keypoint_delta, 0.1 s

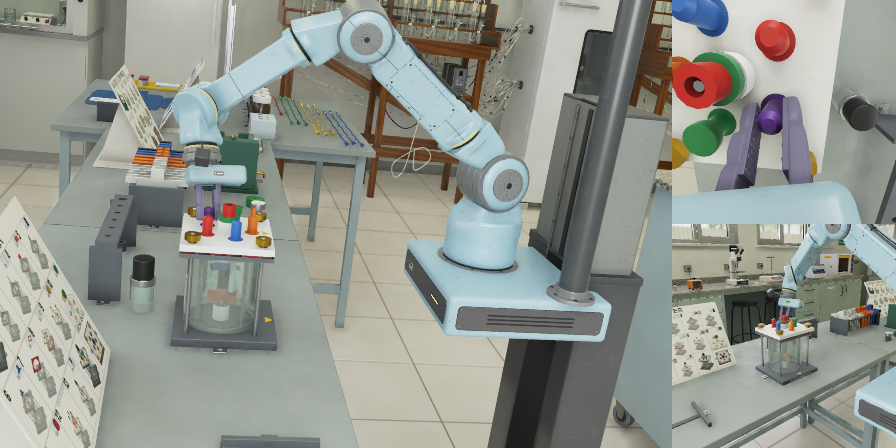R -189 433 1378, 15 91 -40, -93 0 -37, 18. Base. Camera 1421, 4 29 96, 99 -12 0

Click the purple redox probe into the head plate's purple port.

R500497500509500504493500498 B500500500
